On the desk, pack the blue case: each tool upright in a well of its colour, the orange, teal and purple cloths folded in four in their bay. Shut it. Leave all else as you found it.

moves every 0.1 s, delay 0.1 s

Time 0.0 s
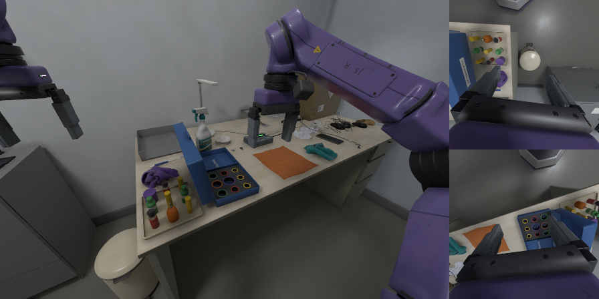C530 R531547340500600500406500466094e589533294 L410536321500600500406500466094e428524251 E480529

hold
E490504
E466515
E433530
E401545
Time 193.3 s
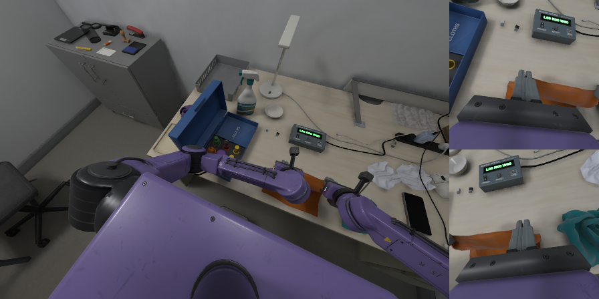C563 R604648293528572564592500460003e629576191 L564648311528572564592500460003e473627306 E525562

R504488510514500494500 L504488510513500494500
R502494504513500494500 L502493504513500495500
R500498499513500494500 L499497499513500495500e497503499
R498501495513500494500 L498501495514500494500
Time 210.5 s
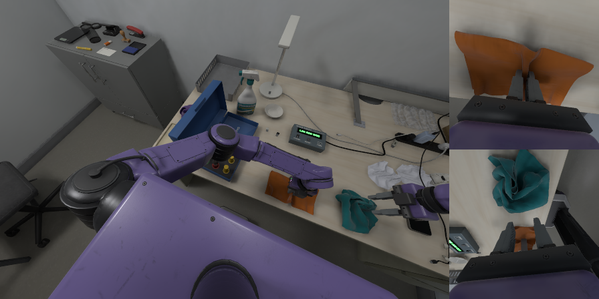C563 R634644268476597504483500401040e627575185 L578676287500600500592500460010e499600308 E525562

hold
hold
L500502501500500500495
hold
hold
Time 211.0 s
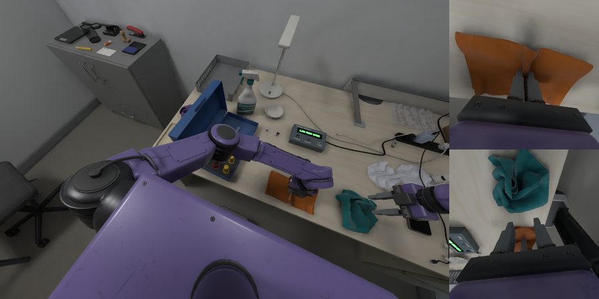C563 R634644268476597504483500401040e627575185 L578676287500600500592500460010e499600308 E525562

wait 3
L500501501
L500499501
L500494501
L500488500
L499481500
L499475500
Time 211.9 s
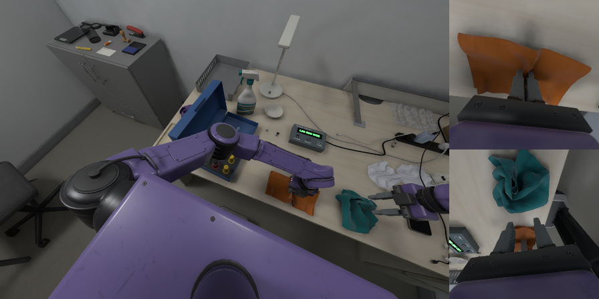C563 R634644268476597504483500401040e626575185 L578674287500600500592500460009e499600308 E525562

L499472500
L500470499
L500470499
L500469500
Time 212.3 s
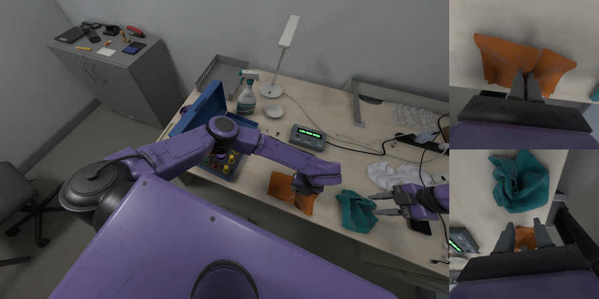C563 R634644268476597504483500401040e626575185 L578665287500600500592500460009e498595311 E525562

L499469501
L497469504500501500500
L495468506500502500500
L494468509500503500500
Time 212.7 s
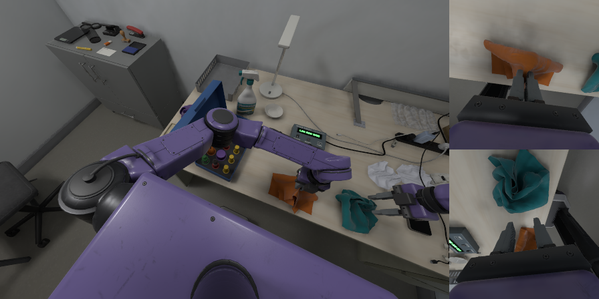C563 R634644268476597504483500401040e626575185 L577655288500600500592500460009e498590314 E525562

L492467512500503500500
L491468514500504500500
L491471513
L493477511500503500500
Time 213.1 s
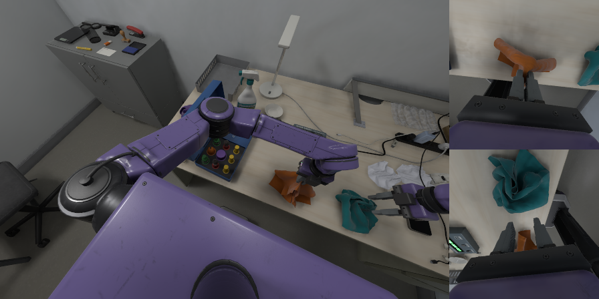C563 R634644268476597504483500401040e626575185 L575644292501600500590500456009e495584318 E525562

L495484507
L497491504500502501500
hold
hold
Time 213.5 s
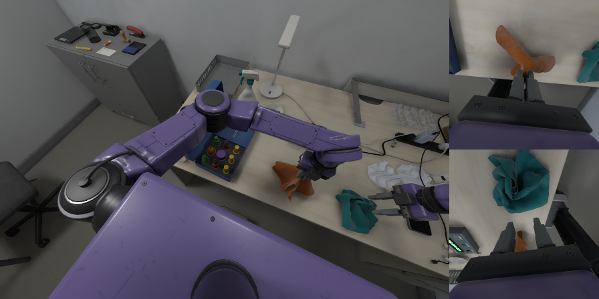C563 R634644268476597504483500401040e627575185 L573639294500600500589500454009e493580320 E525562

L500499500500500500500
hold
hold
L499500500
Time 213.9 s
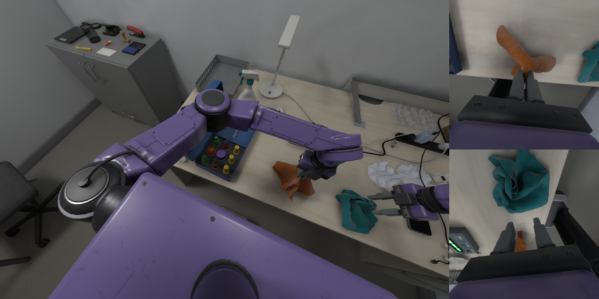C563 R634644268476597504483500401040e626575185 L573639294500600500589500454009e494580320 E525562

hold
hold
hold
L500500500
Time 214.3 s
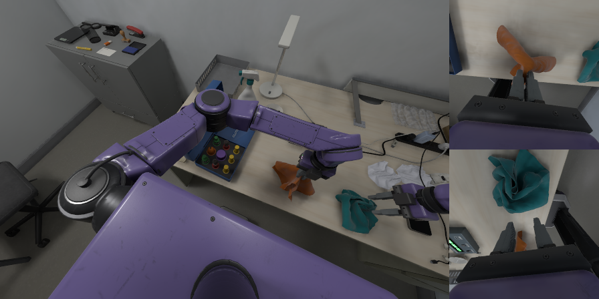C563 R634644268476597504483500401040e626575185 L573639294500600500589500454009e493580320 E525562

hold
hold
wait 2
L500500501
L499501503
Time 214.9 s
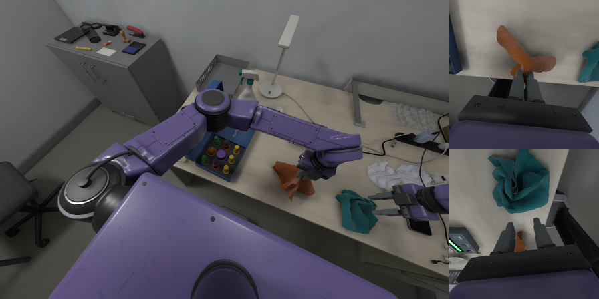C563 R634644268476597504483500401040e626575185 L573639294500600500589500454009e493580320 E525562

L498502510
L496504518
L495507528
L493509535
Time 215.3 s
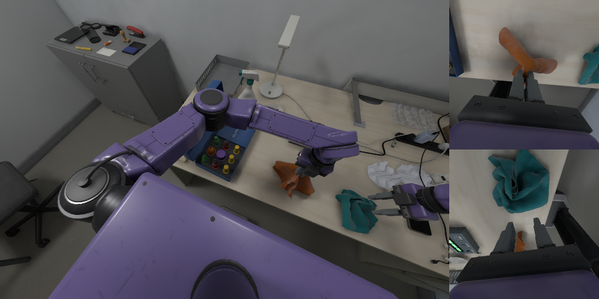C563 R634644268476597504483500401040e626575185 L572640298500600500589500454009e492580321 E525562

L492510540
L492510542
L492510542
L492510542
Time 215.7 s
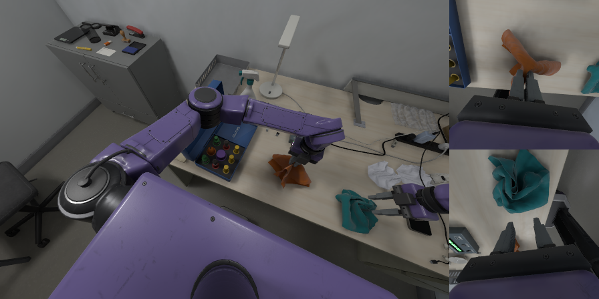C563 R634644268476597504483500401040e626575185 L570643310500600500589500454009e488581324 E525562

L490511540
L489512538
L487514534
L485515529
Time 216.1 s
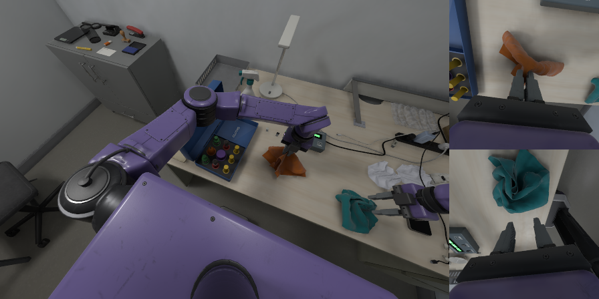C563 R634644268476597504483500401040e626575185 L567647323500600500589500454009e484582326 E525562

L484516526
L483516524
L483516524
L483516523
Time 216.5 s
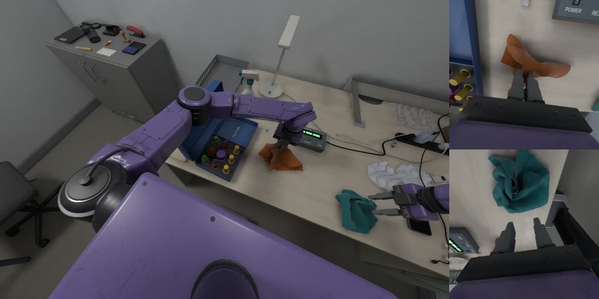C563 R634644268476597504483500401040e626575185 L562652332500600500589500454009e480584328 E525562

L482515522
L482514521
L481511520
L480508518
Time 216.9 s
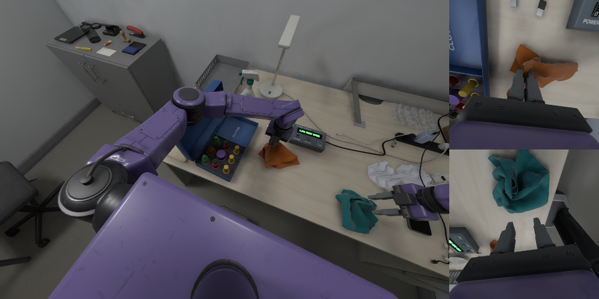C563 R634644268476597504483500401040e626575185 L557657339500600500589500454009e475586330 E525562

L479506517
L478505516
L478505515
L478504516
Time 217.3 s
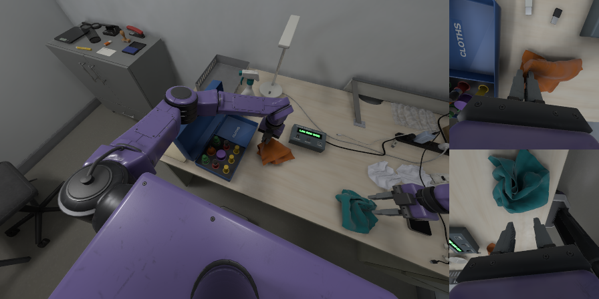C563 R634644268476597504483500401040e626575185 L550659345500600500589500454009e469587332 E525562

L478504516
L478504516
L478504515
L478504516
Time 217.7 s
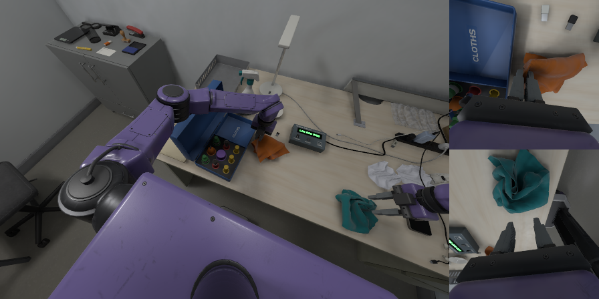C563 R634644268476597504483500401040e626575185 L543660350500600500589500454009e463587334 E525562

L479503516
L479503516
L479503517
L479503517
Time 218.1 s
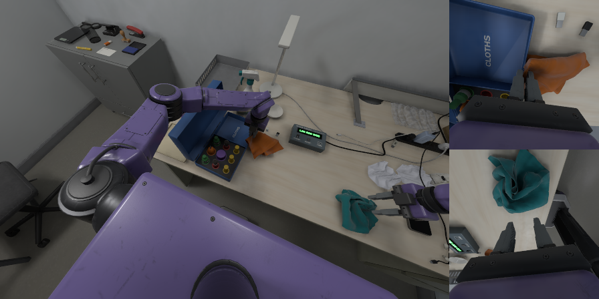C563 R634644268476597504483500401040e627575185 L536662355500600500589500454009e457587335 E525562

L479503517
L480502517e484503500
L482502515
L485501512
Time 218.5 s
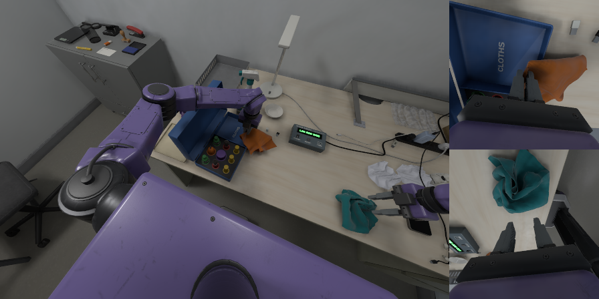C563 R634644268476597504483500401040e627575185 L529663361500600500589500454009e452587335 E525562

L490501508
L494501505
hold
L499500501
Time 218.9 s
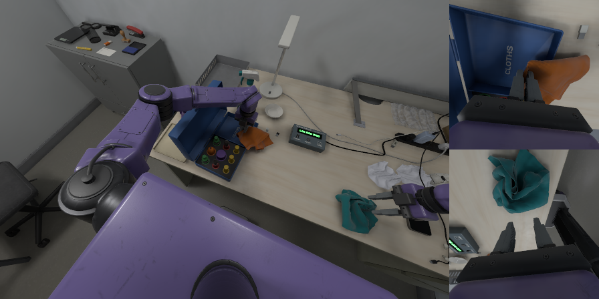C563 R634644268476597504483500401040e627575185 L526663363500600500589500454009e450588336 E525562

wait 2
Le501494501
Le504481503
Le508471504
Le512466504
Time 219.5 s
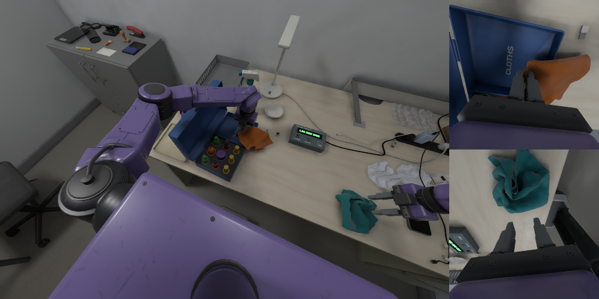C563 R634644268476597504483500401040e627575185 L526663363500600500589500454009e450586336 E525562

L500499500e513463502
Re500500500 Le517462500
Le519463498
Le523464496
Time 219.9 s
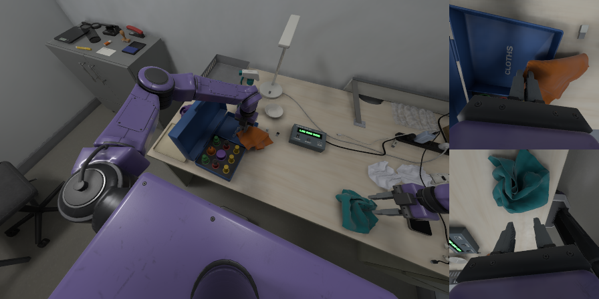C563 R634644268476597504483500401040e626575185 L526663363500600500589500454009e454574337 E525562

Le524464493
Le526466491
Le522473491
hold
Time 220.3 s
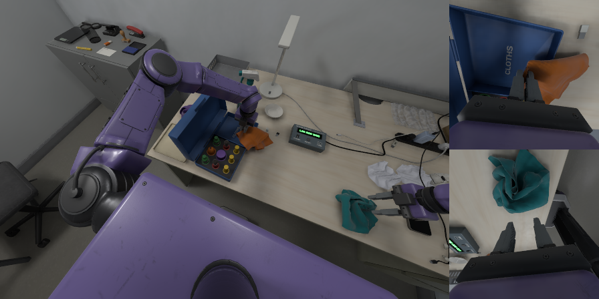C563 R634644268476597504483500401040e627575185 L526663363500600500589500454009e462563335 E525562

hold
hold
hold
hold
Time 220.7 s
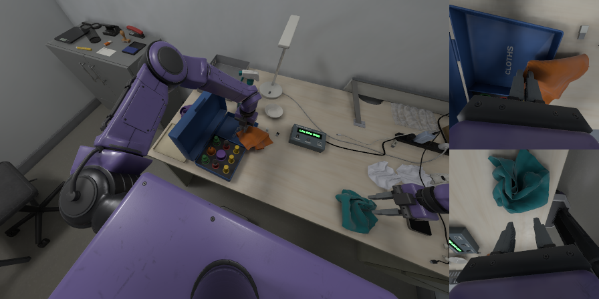C563 R634644268476597504483500401040e626575185 L526663363500600500589500454009e465559333 E525562

L500500500
L499501501
L496501504502500499500
L493502507503500498500
L490503511505500497500
L488505513507500496500
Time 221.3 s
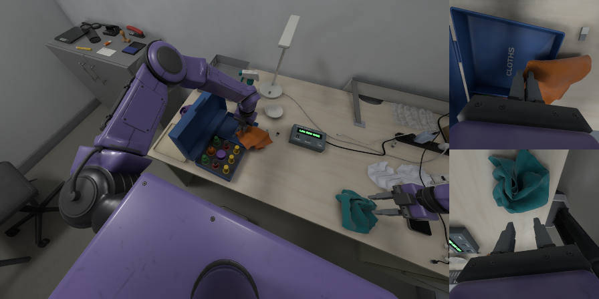C563 R634644268476597504483500401040e626575185 L525663364501600502589500454009e464558334 E525562

L486505515508500496500
L485506515508500496500
L484506516507500497500
L484507515506500497500
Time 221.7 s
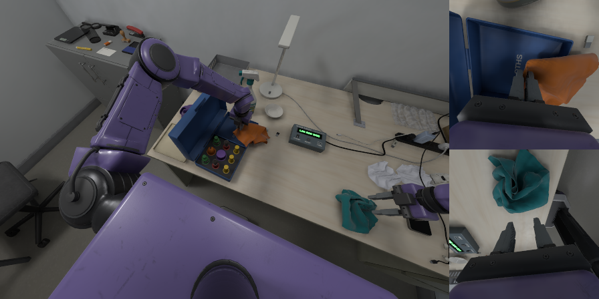C563 R634644268476597504483500401040e626575185 L521665369505599509589500454009e460557334 E525562

L484508514
L484509512503500499500
L484510510
L484510510
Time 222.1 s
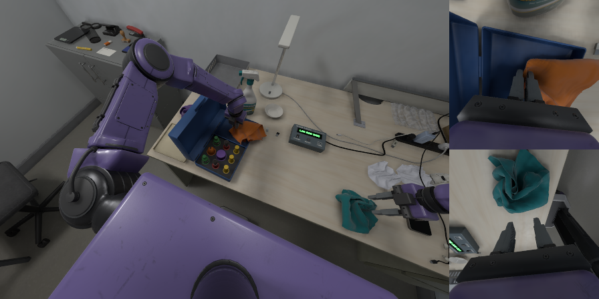C563 R634644268476597504483500401040e627575185 L516667374508599515589500454009e456558335 E525562

L486509509
L488508507
L492505505
L495503503
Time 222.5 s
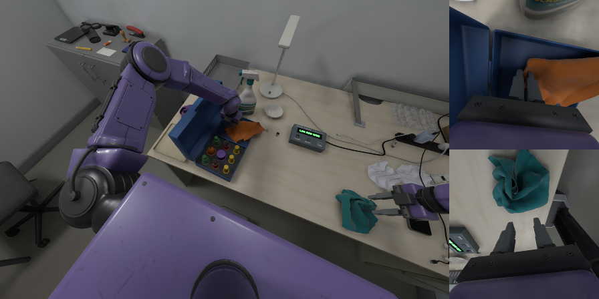C563 R634644268476597504483500401040e627575185 L511670377508599515589500454009e454560336 E525562

hold
hold
hold
hold
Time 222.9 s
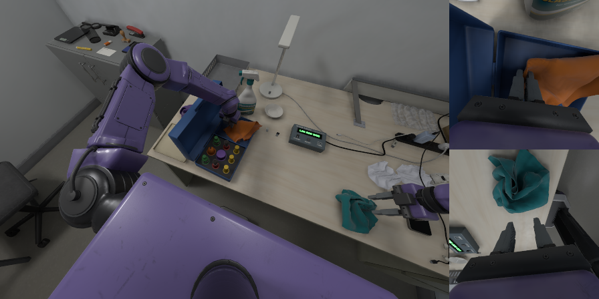C563 R634644268476597504483500401040e627575185 L510671377508598516589500454009e453561336 E525562

hold
hold
hold
hold
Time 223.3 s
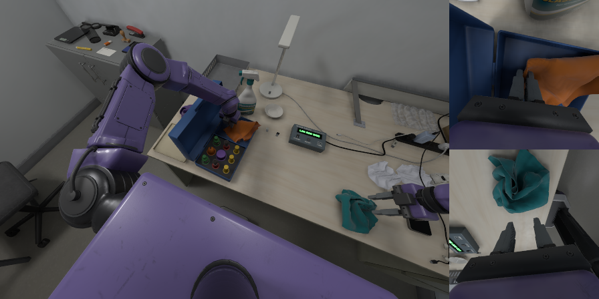C563 R634644268476597504483500401040e627575185 L510671377508598516589500454009e453561336 E525562

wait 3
L498500501501501501500
L496500501502502503500
L494500502503503505500
L492500503504504507500
L491501503505504508500
